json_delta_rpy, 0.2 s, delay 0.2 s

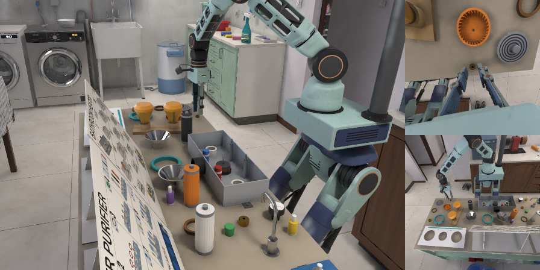R 326 -415 861, 0 -1 -100, 15 -99 1, 30. Base. Camera 754 910 1361, -29 -86 -41, -95 31 2

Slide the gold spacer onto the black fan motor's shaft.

{"arm": {"position": {"x": 0.5, "y": 0.0, "z": -5.4}}}
